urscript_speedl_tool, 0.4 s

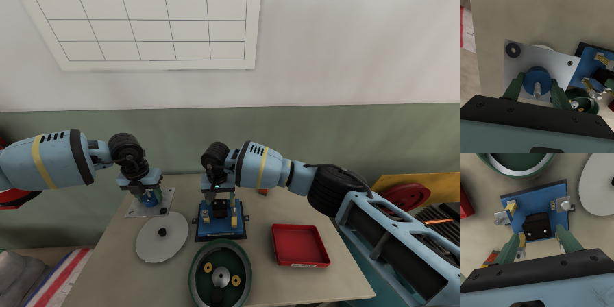R -40 488 356, 1 100 0, -100 1 -7, 75. L -275 442 330, 0 100 1, 100 0 5, 52. Base. Camera 624, 0 60 80, 100 0 0

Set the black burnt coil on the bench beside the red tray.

speedl(in_tool([0.001, 0.002, 0.057, 0.00, 0.00, 0.00]), a=5) # right
rq_move(82) # right
speedl(in_tool([0.000, 0.000, 0.000, 0.00, 0.00, 0.00]), a=5) # left
rq_move(158) # left
set_base([0.000, 0.000, 0.000])
